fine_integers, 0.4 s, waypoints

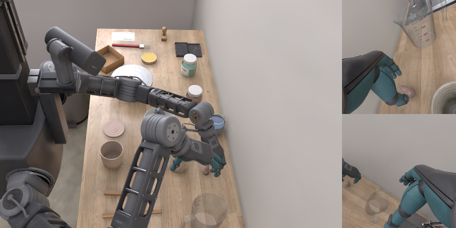R 506 -184 410, 0 0 -100, 100 0 0, 96, tips 15 -12 123, 21 106 124, 4 106 125, -13 107 122. L 628 26 79, 0 1 -100, -52 85 1, 50, tips 15 -14 124, 21 -79 126, 4 -80 125, -12 -80 122. Base. Camera 339 -686 1249, 11 63 -77, 99 -8 7
50574,-18419,40966,-22204,-22216,-2,9600,1495,-1202,12307,2111,10563,12424,395,10632,12533,-1255,10667,12163,62825,2642,7850,8494,-30242,-123,4995,1504,-1435,12418,2098,-7898,12554,413,-7961,12515,-1246,-7988,12165,0,0,0

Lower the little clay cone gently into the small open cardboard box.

50582,-18403,40945,-22199,-22222,-1,9600,1492,-1200,12307,2112,10562,12425,393,10631,12533,-1256,10666,12164,62844,2666,2785,8497,-30236,-123,5003,1518,-1355,12427,2095,-7915,12555,410,-7929,12490,-1248,-8020,12163,0,1,0
